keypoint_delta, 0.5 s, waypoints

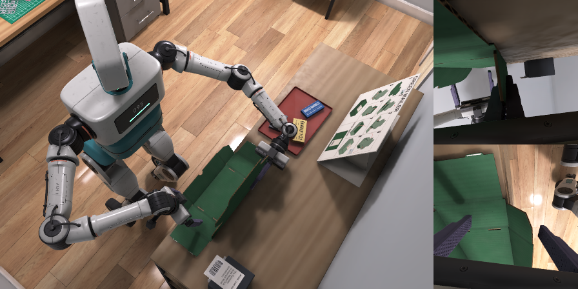R -79 1311 450, 29 92 26, -62 -2 78, 128. L 157 1297 537, -58 26 -77, 80 1 -60, 3. Base. Camera 1348, 2 88 48, 100 -2 0

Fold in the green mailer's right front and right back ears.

R515506420511496515529476527 L500500500497500503504501497
